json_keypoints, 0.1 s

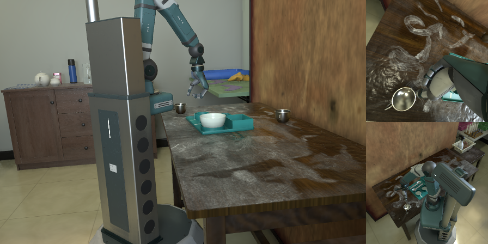R 335 -54 86, -22 53 -82, 37 -73 -58, 7, tips 15 16 124, 20 37 110, 5 39 107. Base. Camera -892 -1047 315, 73 64 -22, 65 -76 -5
{"arm": {"points": [361.2, -117.6, 184.1, 329.6, -43.9, 93.9, 339.4, -63.4, 78.4], "thumb": [14.9, 15.8, 124.5], "index": [19.9, 36.7, 109.8], "middle": [5.2, 38.6, 107.0]}, "base": [0.0, 0.0, 0.000]}

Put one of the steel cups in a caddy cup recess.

{"arm": {"points": [369.7, -82.3, 173.4, 327.3, -11.5, 85.3, 338.3, -29.6, 69.4], "thumb": [15.4, 15.6, 124.3], "index": [19.9, 36.6, 109.8], "middle": [5.2, 38.6, 107.4]}, "base": [-0.3, 0.0, 0.000]}
